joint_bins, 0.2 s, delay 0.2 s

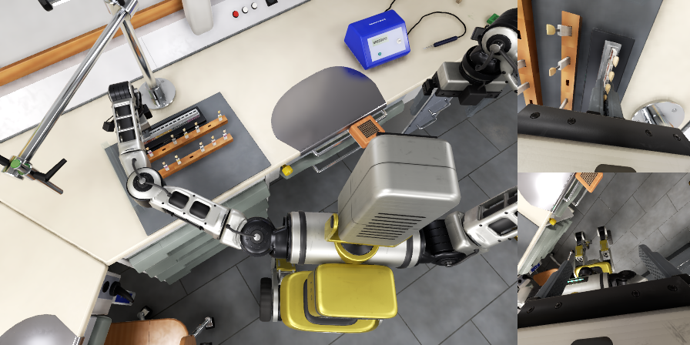R joints 169 28 -124 80 -27 115 -134, 295 -172 427, 0 0 -100, 0 -100 0, 110. L joints 105 72 -103 54 -87 94 -74, 423 609 68, 0 0 -100, 83 56 0, 4. Torso joints 354. Base. Camera -135 212 1033, 40 1 -92, 3 -100 0

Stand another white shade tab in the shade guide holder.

128 128 128 128 128 128 128 255 128 128 128 128 128 128 128 46 128 128 128 128
